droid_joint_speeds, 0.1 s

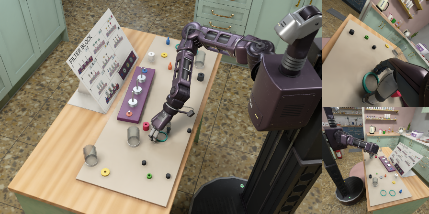R joints 73 55 -110 122 -152 45 -119, 407 -130 23, 0 0 -100, 84 54 0, 62, tips 13 2 105, 20 77 105, 5 76 105, -8 34 56, -18 33 50. Torso joints 686. Base. Camera 562 749 1168, -11 -67 -74, -99 13 4

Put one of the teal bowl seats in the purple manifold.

[0.00, 0.00, 0.00, 0.00, 0.00, 0.00, 0.00, 0.35, 0.000, 0.000, 0.000, 0.000, 0.000, 0.000, 0.000, 0.000, 0.000, 0.000, 0.000, 0.000, 0.000, 0.000, 0.000, 0.000, 0.000, 0.000, 0.00]
